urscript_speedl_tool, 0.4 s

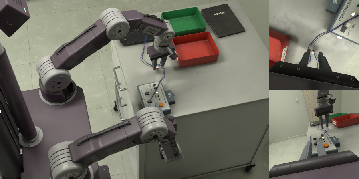R 69 1358 931, -23 24 94, 97 0 23, 18. L 100 1397 1189, -5 99 15, -92 1 -39, 30. Camera 2083, 0 80 60, 100 1 0

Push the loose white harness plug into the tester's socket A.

speedl(in_tool([-0.019, 0.001, 0.076, 0.00, 0.00, 0.00]), a=5) # right
rq_move(212) # right
speedl(in_tool([-0.007, -0.005, 0.002, -0.02, -0.02, -0.02]), a=5) # left
rq_move(185) # left
